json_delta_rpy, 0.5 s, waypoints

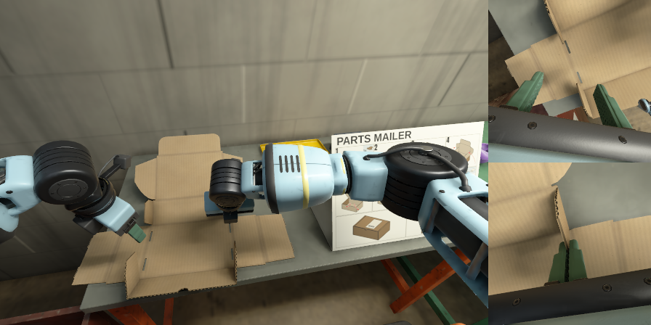R 556 -42 56, 35 -2 -94, -6 -100 0, 2. L 504 192 131, 21 -3 -98, -61 -78 -11, 74. Base. Head -10 40. Camera 183 -15 551, 76 -13 -64, -17 -98 0

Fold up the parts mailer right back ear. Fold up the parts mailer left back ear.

{"right": {"position": {"x": -11.0, "y": 0.2, "z": -13.1}, "rotation": {"roll": -0.8, "pitch": -11.7, "yaw": 0.1}, "grip": 0.00}, "left": {"position": {"x": -42.5, "y": 0.6, "z": -9.7}, "rotation": {"roll": 6.6, "pitch": 4.9, "yaw": -38.3}, "grip": 0.84}, "head": {"pan": 0.1, "tilt": 0.0}}
